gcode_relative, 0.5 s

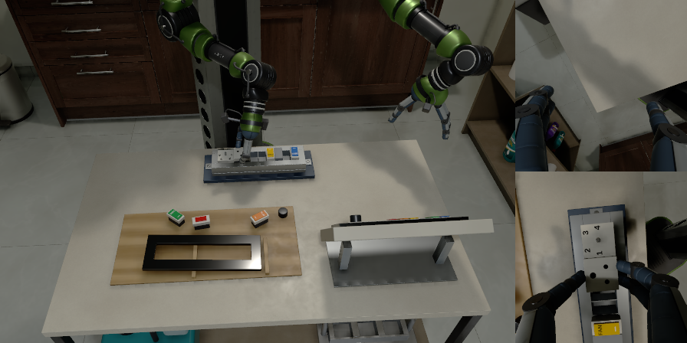R 389 -247 872, -14 -20 -97, -85 52 2, 40, tips 0 -29 145, 12 29 146, -12 29 146. L 657 171 958, 0 0 -100, -86 -51 0, 126, tips 0 75 145, 12 -74 147, -12 -74 147. Base. Camera 1206 -717 1762, -59 37 -72, 55 83 -2

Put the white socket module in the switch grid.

T1 G91 G1 X-1.5 Y0.5 Z15.9 A0.5 B0.8 C0.0 S52.4
T1 M100 (thumb) 0.0 -18.4 2.9
T1 M100 (index) 0.0 16.5 2.7
T1 M100 (middle) 0.0 17.5 2.6
